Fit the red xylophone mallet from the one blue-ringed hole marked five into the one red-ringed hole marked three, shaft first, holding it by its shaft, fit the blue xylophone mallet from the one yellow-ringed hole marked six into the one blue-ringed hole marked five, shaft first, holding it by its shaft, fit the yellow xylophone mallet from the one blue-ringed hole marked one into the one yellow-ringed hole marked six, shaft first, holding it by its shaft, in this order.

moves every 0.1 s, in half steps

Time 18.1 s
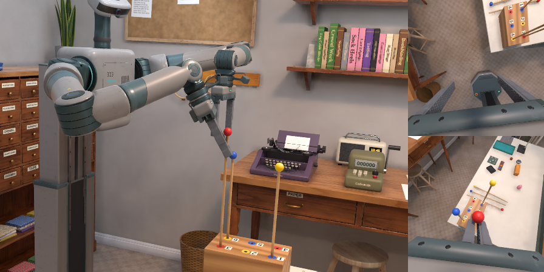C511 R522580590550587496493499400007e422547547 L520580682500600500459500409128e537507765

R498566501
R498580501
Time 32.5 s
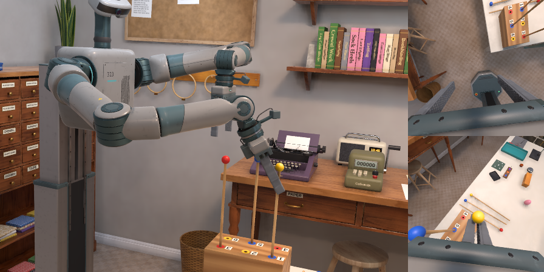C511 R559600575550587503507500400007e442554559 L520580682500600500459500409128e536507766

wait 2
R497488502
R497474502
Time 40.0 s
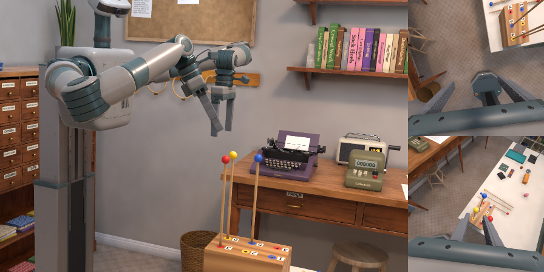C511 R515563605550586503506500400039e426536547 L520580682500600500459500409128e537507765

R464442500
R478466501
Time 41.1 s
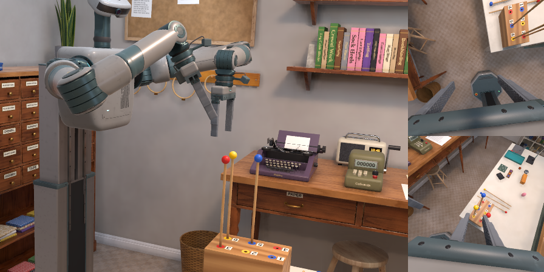C511 R509553604550587503506500400039e424532546 L520580682500600500459500409128e537507765

done
